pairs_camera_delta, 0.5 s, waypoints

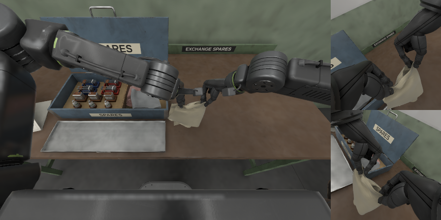R 143 -32 455, -16 67 73, -42 -71 56, 0, tips 13 27 105, 20 40 105, 6 39 105, -8 36 47, -18 35 43. L 58 -28 452, 25 62 74, -14 78 -60, 0, tips 12 -26 105, 20 -37 104, 7 -39 106, -8 -36 47, -18 -35 42. Base. Head 0 55. Camera 548, 0 -57 -82

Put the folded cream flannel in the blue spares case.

R: position x=-63 y=-1 z=+0 rotation rx=+0.1 ry=-0.1 rz=+0.1 thumb thumb_x=+1 thumb_y=+17 thumb_z=-5 index index_x=-2 index_y=-6 index_z=-3 middle middle_x=-1 middle_y=-6 middle_z=-4 ring ring_x=+0 ring_y=-1 ring_z=+0 little little_x=+0 little_y=+0 little_z=+0 | L: position x=-63 y=+0 z=+0 rotation rx=-0.1 ry=-0.2 rz=+0.1 grip=-1 thumb thumb_x=+1 thumb_y=-14 thumb_z=-4 index index_x=-2 index_y=+4 index_z=-2 middle middle_x=-2 middle_y=+7 middle_z=-4 ring ring_x=+0 ring_y=+0 ring_z=+0 little little_x=+0 little_y=+0 little_z=+0 | base forward=+0 left=+0 turn_left=+0.0
